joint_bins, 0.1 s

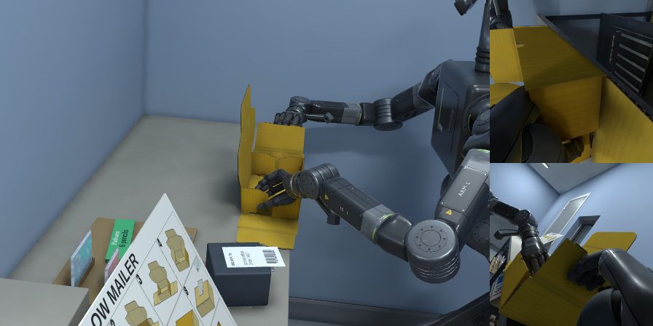R joints 31 51 -28 89 140 -62 -84, 465 -185 918, 16 75 -64, 13 63 76, 67, tips 15 6 125, 21 87 126, 4 89 125, -12 88 122, -26 86 110. L joints 41 45 -51 109 64 -38 -73, 518 97 851, 77 -14 -63, 18 98 0, 0, tips 15 -39 124, 21 -53 125, 5 -51 125, -12 -48 121, -27 -49 109. Torso joints 263. Base. Camera 514 1469 1502, 4 -93 -37, -99 -8 8

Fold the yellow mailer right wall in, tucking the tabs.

133 122 124 124 124 125 130 214 128 128 128 128 128 128 128 126 128 128 127 128 128 127 129 128 128 128 128 128 128 128 0 128 128 128 128 128 128 128 128 128 128 128 128 128 128 128 128 128 128 128
